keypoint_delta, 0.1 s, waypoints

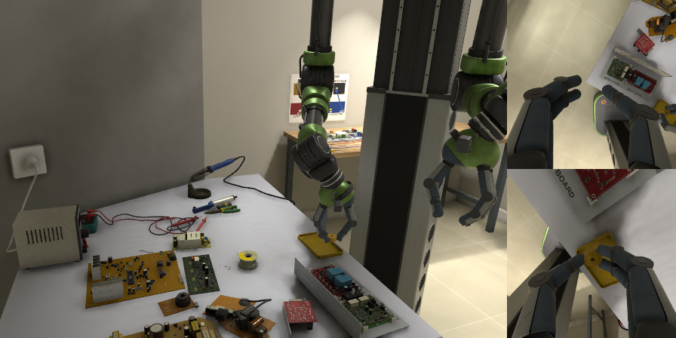R 219 480 912, 0 100 0, -100 0 6, 17, tips 0 -17 145, 12 16 146, -12 17 146. L 363 285 634, -24 93 -28, -71 3 71, 30, tips 0 24 145, 12 -23 147, -12 -23 147. Base. Camera 543, 1 31 95, 100 -2 0

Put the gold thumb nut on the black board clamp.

R503480452486500500514500498t500507498i500492497m500492497 L501501499502498497495500503t500499501i500500500m500500500 B500500500
